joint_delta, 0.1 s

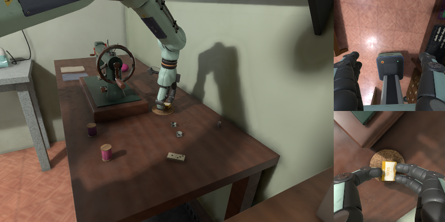R joints 61 51 -9 56 -9 60 -31, 385 -863 24, 13 0 -99, 57 -82 8, 29, tips 0 -28 158, 15 23 160, -15 24 160. L joints -33 44 -9 92 -32 63 109, 577 -11 213, 0 0 -100, 0 -100 0, 152, tips 0 92 177, 15 -91 178, -15 -91 178. Torso joints 539. Camera -286 -374 426, 71 -53 -46, -59 -81 3

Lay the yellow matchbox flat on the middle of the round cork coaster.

R499507501501503490505501t500499500i500501500m500501500
